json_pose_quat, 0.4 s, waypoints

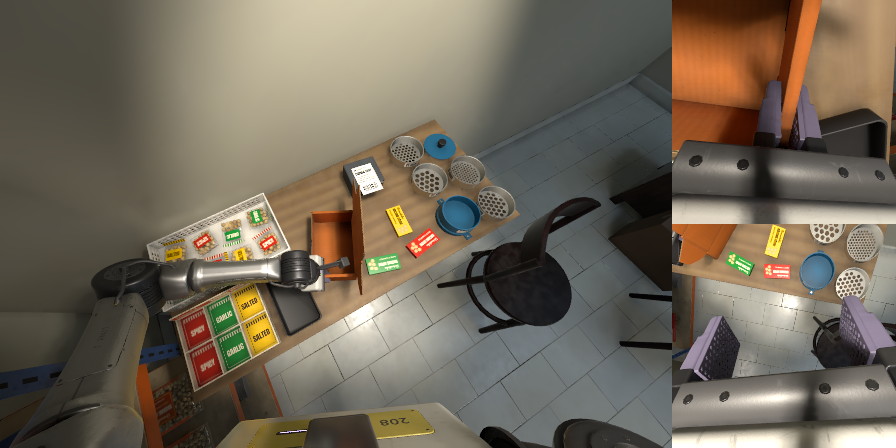R 348 -466 570, 42 36 -83, 68 -73 3, 94. L 330 26 60, -1 -34 -94, -100 4 0, 9. Base. Head -5 69. Camera 216 -5 796, 36 -3 -93, -8 -100 0
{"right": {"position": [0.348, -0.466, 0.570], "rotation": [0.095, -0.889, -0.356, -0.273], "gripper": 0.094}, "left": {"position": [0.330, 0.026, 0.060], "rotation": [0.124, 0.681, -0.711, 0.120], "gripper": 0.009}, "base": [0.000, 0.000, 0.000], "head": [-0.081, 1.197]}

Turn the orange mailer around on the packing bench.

{"left": {"position": [0.330, 0.026, 0.125], "gripper": 0.007}}
